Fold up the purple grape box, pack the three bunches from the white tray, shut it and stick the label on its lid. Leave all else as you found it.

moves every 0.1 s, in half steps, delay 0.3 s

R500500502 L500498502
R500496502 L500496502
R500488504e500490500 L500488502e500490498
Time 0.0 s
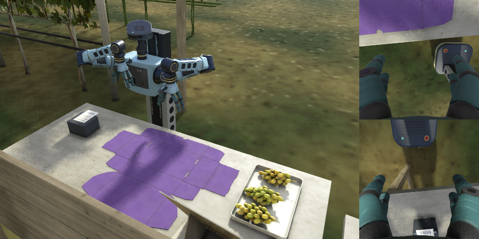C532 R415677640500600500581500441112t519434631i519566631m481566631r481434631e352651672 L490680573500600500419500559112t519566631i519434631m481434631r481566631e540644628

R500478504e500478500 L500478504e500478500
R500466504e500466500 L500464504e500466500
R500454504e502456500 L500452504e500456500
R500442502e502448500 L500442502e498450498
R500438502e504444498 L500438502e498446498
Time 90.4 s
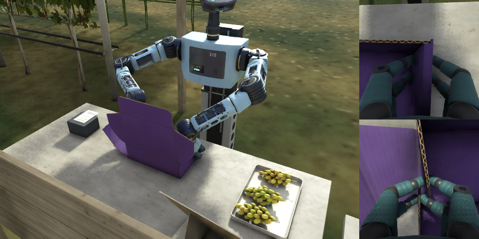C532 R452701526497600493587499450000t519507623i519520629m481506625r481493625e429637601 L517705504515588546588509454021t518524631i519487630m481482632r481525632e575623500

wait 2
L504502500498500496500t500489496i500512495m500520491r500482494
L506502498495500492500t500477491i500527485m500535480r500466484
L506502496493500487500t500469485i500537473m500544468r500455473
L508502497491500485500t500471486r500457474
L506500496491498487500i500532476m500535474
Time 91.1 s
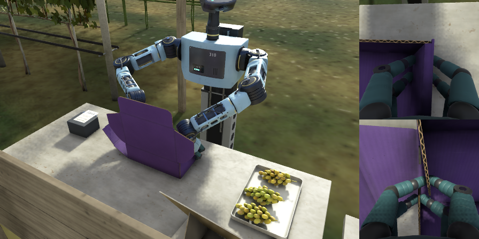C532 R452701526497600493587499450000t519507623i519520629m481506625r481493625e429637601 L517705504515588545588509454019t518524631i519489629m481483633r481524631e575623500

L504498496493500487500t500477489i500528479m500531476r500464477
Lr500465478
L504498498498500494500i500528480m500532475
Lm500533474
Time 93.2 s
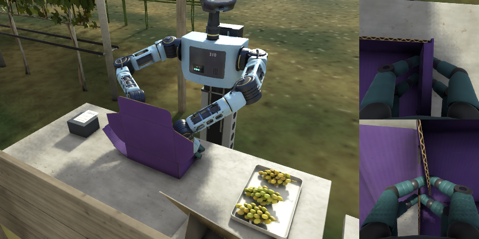C532 R452701525498600493586498450000t519507623i519520629m481506625r481493625e429637601 L518706503524588541588497453004t519516629i519496628m481494629r481515629e570624501

Rt500506496i500492498m500495498r500505498 L502510504508500497500
Rt500499500i500501500m500501500r500499500 L502512504r500486494
R502494502502500500500t500497500i500503500m500503500r500497500 Lt500492497m500513493
R502456506506500498500t500496500i500504500m500504500r500496500
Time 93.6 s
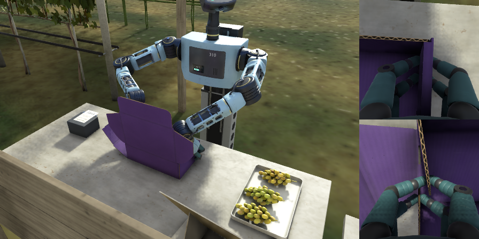C532 R452700525498600492587498450000t519507623i519520629m481507625r481493625e429637601 L518706503525587542588498453004t519517629i519496628m481494629r481515629e570625501

R501414514510502497500t500479505i500510501m500513503r500488503
R486392527507502488500t500476506m500513504r500487504
R467398542500502478500t500480505i500504501m500509504r500491504
R435420559489500463500t500490503i500497501m500505503
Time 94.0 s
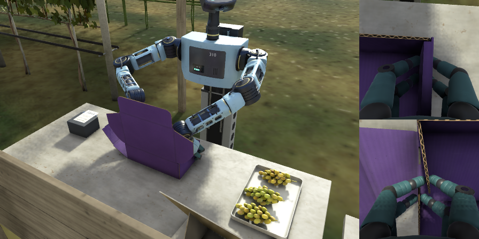C532 R452697526498600494586499450005t519502624i519524629m481510626r481489626e428637601 L518706503525587543588498453004t519517629i519496628m481495628r481515629e569625502

R410442573478500452500t500495502i500493501r500498502
R395456584470498444500m500502501
R389462586468500443500r500499501
R391478582466500445500
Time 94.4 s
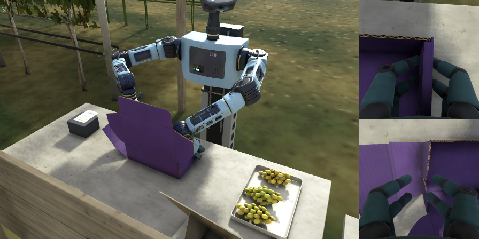C532 R446681533512599492585486449033t519479630i519528630m481521630r481478630e425631609 L518706503525587543588498453004t519517629i519496628m481495628r481515629e569625502

R396500574468500447500
R403538567470500450500
R414570556472500452500e505520508
R435588539475500458500e503532482
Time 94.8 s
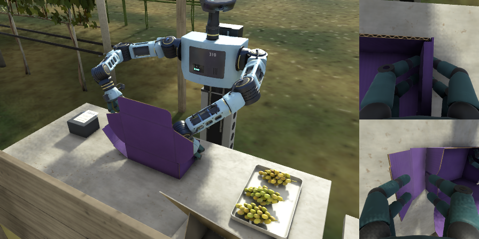C532 R429676547543587475575451456030t519478631i519524631m481523631r481477631e423627633 L518706503525587543588498453004t519517629i519496628m481495628r481515629e570625502

R464590521478500466500e503542466
R502584498486500477500
R534578480491500485500
R555572468495500492500
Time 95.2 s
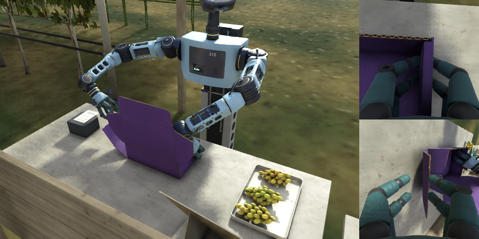C532 R416686556564567462557426466030t519478631i519523631m481523631r481477631e424630637 L518706503525587543588498453004t519517629i519496628m481495628r481515629e569625502

R559564466496502494500
R544544475
R523522486
R508508495500500500500
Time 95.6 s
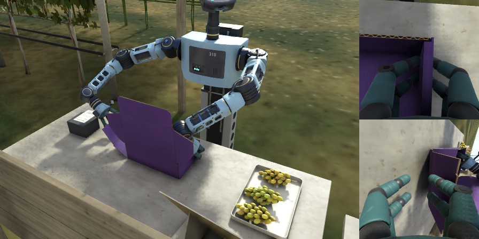C532 R421699553570558459550419471030t519478631i519523631m481523631r481477631e425637632 L518706503525587543588498453004t519517629i519496628m481495628r481515629e569625502

hold
hold
hold
hold
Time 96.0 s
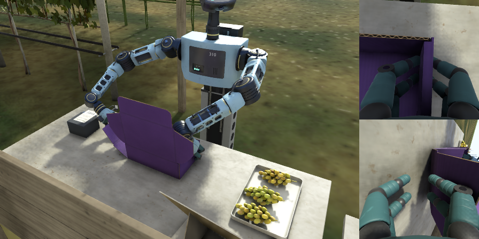C532 R425703550571557458549418471030t519478631i519523631m481523631r481477631e426640631 L518706503525587543588498453004t519517629i519496628m481495628r481515629e569625502

hold
R502498498
R502498496
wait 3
R513484491
R525466484
R540450473
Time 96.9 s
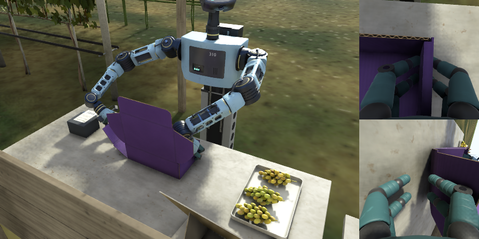C532 R425703550571557458549418471030t519478631i519523631m481523631r481477631e426640630 L518706503525587543588498453004t519517629i519496628m481495628r481515629e569625502

R553446468
R561450465
R567458461
R569468459
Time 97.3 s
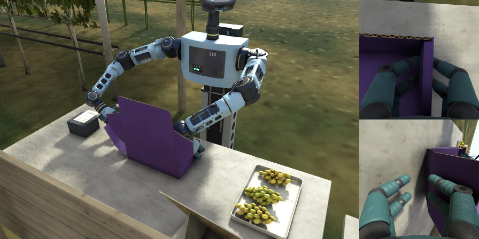C532 R428699548571557458549418471030t519478631i519523631m481523631r481477631e425638632 L518706503525587543588498453004t519517629i519496628m481495628r481515629e569625502

R571476457
R573484457e499502486
R571490457e498500478
R563496465504500506500e498500480
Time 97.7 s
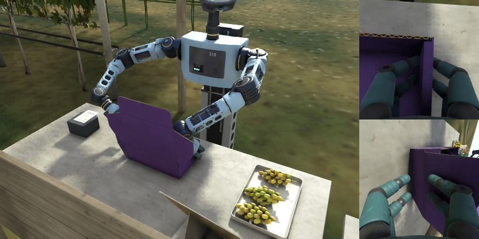C532 R438691542571557458549418471029t519478631i519523631m481523631r481477631e425636633 L518706503525587543588497453004t519517629i519496628m481495628r481515629e569625502

R550500470507500515500e498498480
R540504477514500525500
R536506481520500534500i500502501
R529508484525500540500m500503501
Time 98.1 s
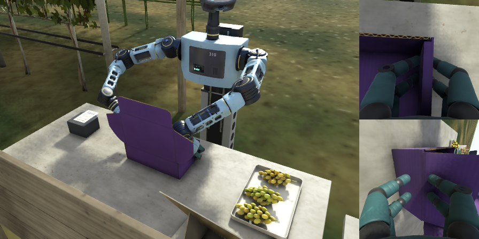C532 R450689535570558458549418470029t519478631i519523631m481523631r481477631e425636630 L518706503525587543588497453004t519517629i519496628m481495628r481515629e569625502

R523508488527500546500i500503501
R517510489530500550500i500502501
R515510491534500553500m500502501
R513516491542498549500
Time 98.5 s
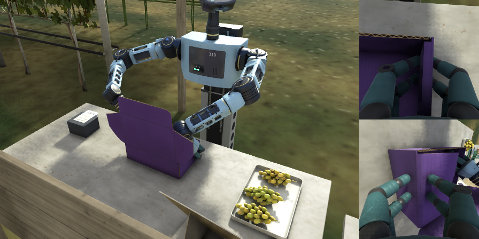C532 R455690532560572464562430463029t519478631i519522631m481522631r481477631e424635626 L518706503525587543588497453004t519517629i519496628m481495628r481515629e569625502

R511520493551496540500t499499500
R510528497556496528500
R510538503561494517500i500499500m500499500e532500394
R513552513562494505500e540512401
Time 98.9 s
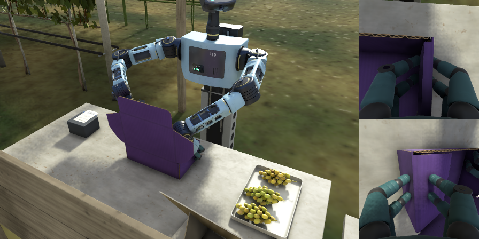C532 R457691531538590480578457453031t519477631i519524631m481524631r481477631e424633616 L518706503525587543588497453004t519517629i519496628m481495628r481515629e569625502

R514560521560494497500t500501500
R514558523549496490500m500497500
R512546521535498489500m500496500
R509530515521498492500
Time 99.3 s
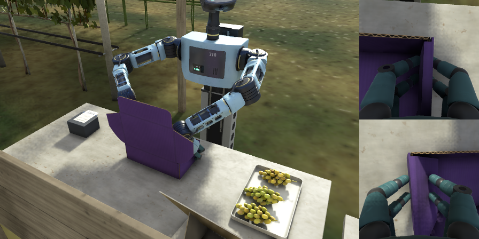C532 R459697532527596512583483446032t518476631i519524632m481526632r481476631e428633599 L518706503525587543588498453004t519517629i519496628m481495628r481515629e569625502

Rm500495499
Rm500495499
R500502500t501501500m500495499
Rm500495499
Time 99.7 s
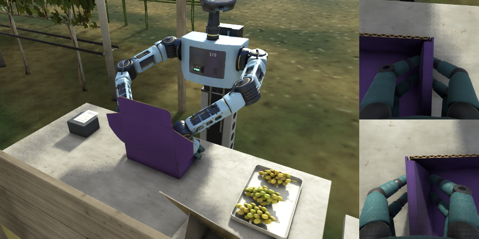C532 R461705535532588534583491445031t518476631i519524632m481526632r481476631e434638590 L518706503525587543588498453004t519517629i519496628m481495628r481515629e570625502

hold
Ri500494500m500494500
Ri500485496m500489499
Rt500501500i500483495
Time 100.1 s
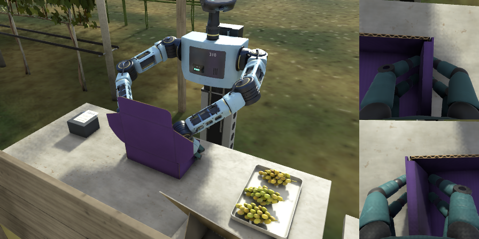C532 R461705536532588535583491445031t519477631i519524632m481524631r481476631e434638590 L518706503525587543588498453004t519517629i519496628m481495628r481515629e570625502

Rt500502500i500484494m500492499
Ri500484493
Ri500484493m500495500
Ri500485493m500496499
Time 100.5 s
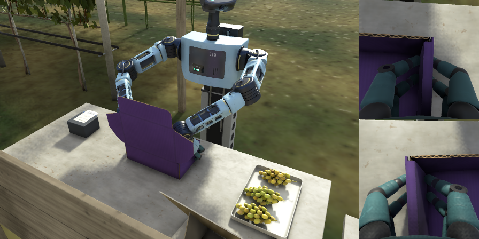C532 R461705536532588535583491445021t519477631i519514630m481520632r481476631e434638590 L518706503525587543588498453004t519517629i519496628m481495628r481515629e569625502

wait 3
R496500504502500504500t500508498i500495499m500488496r500510497
R494500504503500508500t499519493i500479490m500471486r500528489
R492502505507500513500t499529486i500465477m500458473r500541478
R492502505509502515500t500530485i500461471m500455468r500541475
R492500505509502515500i500464473m500459471r500538476
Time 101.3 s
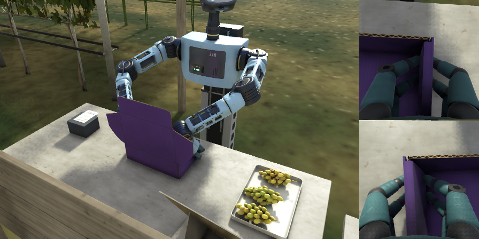C532 R461705536531588536583493445020t519477631i519513630m481518632r481477631e435638590 L518706503525587543588498453004t519517629i519496628m481495628r481515629e569625502

R496498502509500513500t500524488i500472479m500469477r500535478
R496498504507500509500m500469476r500534478
Rt500524488m500468475
Ri500471478m500467474
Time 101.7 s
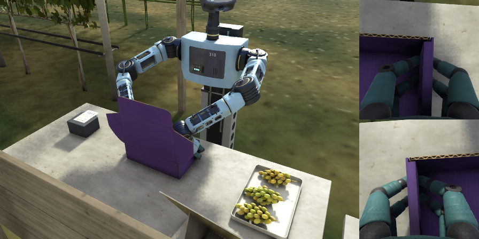C532 R460706536524589539583501445003t519484629i519503626m481505627r481486629e435638588 L518706503525587543588498453004t519517629i519496628m481495628r481515629e569625502

hold
hold
R496508504504500498500t501519491i500477485m500472480r500527484
R498514504506500496500t501516494i500481489m500475484r500523488
R498518504508500495500t500514495i500484491m500478486r500519490
